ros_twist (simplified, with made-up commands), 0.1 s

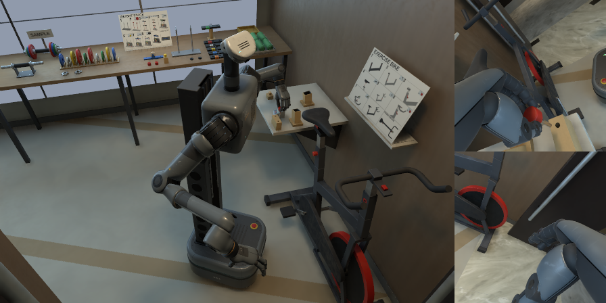R 265 -501 894, 0 0 -100, 96 29 0, 96, tips 17 -13 122, 29 106 123, 6 107 125, -18 107 121. L 173 558 896, -1 0 -100, -68 73 1, 19, tips 17 -32 123, 25 -68 125, 6 -67 125, -14 -62 121. Base. Camera 419 -1100 2011, -25 70 -66, 95 32 -3

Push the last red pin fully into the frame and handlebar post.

right_twist: {linear: {x: 0.000, y: 0.000, z: 0.000}, angular: {x: 0.00, y: 0.00, z: 0.00}}
right_gripper: {position: 0.096}
right_thumb: {thumb_x: 0.000, thumb_y: 0.000, thumb_z: 0.000}
right_index: {index_x: 0.000, index_y: 0.000, index_z: 0.000}
right_middle: {middle_x: 0.000, middle_y: 0.000, middle_z: 0.000}
right_ring: {ring_x: 0.000, ring_y: 0.000, ring_z: 0.000}
left_twist: {linear: {x: 0.170, y: -0.210, z: -0.020}, angular: {x: 0.12, y: 0.05, z: -0.75}}
left_gripper: {position: 0.004}
left_thumb: {thumb_x: 0.000, thumb_y: 0.000, thumb_z: 0.000}
left_index: {index_x: 0.000, index_y: 0.000, index_z: 0.000}
left_middle: {middle_x: 0.000, middle_y: 0.000, middle_z: 0.000}
left_ring: {ring_x: 0.000, ring_y: 0.000, ring_z: 0.000}
cmd_vel: {linear: {x: 0.000, y: 0.000}, angular: {z: 0.00}}
